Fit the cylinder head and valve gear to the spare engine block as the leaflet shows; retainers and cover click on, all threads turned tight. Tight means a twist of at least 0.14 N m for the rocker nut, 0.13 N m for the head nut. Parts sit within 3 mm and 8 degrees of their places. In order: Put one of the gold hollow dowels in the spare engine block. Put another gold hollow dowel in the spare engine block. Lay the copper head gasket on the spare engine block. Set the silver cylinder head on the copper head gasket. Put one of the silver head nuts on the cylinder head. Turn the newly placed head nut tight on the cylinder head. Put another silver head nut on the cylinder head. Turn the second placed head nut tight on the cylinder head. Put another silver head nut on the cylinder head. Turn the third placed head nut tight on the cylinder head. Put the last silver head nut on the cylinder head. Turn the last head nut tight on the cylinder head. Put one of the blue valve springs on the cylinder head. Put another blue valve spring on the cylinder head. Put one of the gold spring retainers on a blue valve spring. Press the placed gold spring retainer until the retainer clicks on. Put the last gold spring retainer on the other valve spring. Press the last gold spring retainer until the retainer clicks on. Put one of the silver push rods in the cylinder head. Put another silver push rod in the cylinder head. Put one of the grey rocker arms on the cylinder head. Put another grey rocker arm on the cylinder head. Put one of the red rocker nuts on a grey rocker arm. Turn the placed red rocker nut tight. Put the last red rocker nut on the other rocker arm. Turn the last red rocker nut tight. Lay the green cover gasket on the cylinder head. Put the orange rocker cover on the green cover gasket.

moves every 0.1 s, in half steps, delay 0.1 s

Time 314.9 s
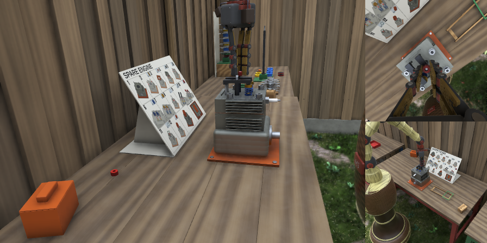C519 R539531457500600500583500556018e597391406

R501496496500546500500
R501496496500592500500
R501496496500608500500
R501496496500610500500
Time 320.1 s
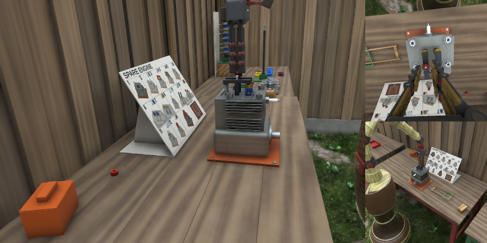C519 R539529457500600500475500403025e598390405

R501498498500384500500
R501496498500386500500
R503496499500386500500
R503498499499384502500
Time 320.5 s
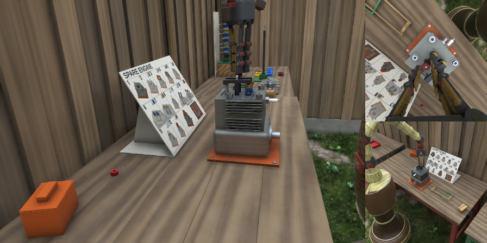C519 R539529457500600500557500418025e598390405

R503508499499384502500
R501518498500386500500
R501514498500386500500
R501504498500392500484
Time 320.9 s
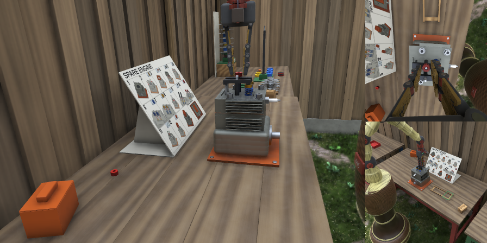C519 R539532457500600500600500500025e597391406

R503496497500432500500
R503496497
hold
R501498498499500502500
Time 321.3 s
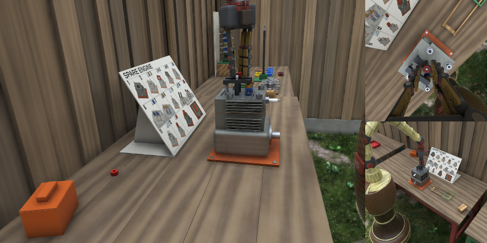C519 R539532457500600500592500540023e597391406

hold
R501496498
hold
hold
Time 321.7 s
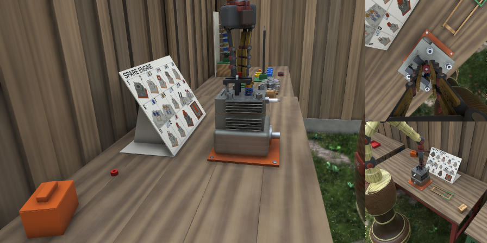C519 R539532457500600500592500540018e597391406

hold
R501496498500548500500
R501496498501596498500
R501496498501614498500
